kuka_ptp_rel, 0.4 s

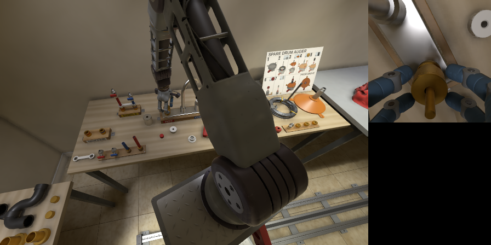R joints 2 52 103 0 25 -137, 754 -15 95, 0 0 -100, -71 70 0, 36, tips 18 -26 146, 18 26 147, -18 26 146, -18 -26 146. Torso joints 538. Base. Head -28 54. Camera 199 156 721, 53 -27 -81, -46 -89 0

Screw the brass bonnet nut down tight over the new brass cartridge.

PTP_REL {A1 0.00, A2 0.24, A3 -0.08, A4 0.00, A5 -0.16, A6 0.01}
GRIP(36.2)
